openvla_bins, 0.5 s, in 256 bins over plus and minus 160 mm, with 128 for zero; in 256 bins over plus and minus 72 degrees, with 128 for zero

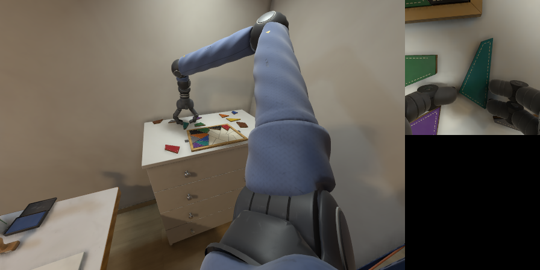R -113 -83 935, -1 85 53, -99 8 -15, 41, tips 0 -33 159, 15 31 161, -15 31 161. Base. Head -51 32. Camera 432, 0 -85 -53

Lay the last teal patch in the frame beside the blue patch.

128 128 128 128 128 128 33 128 132 128 128 124 127 128 124 127 128 128 128 128 128
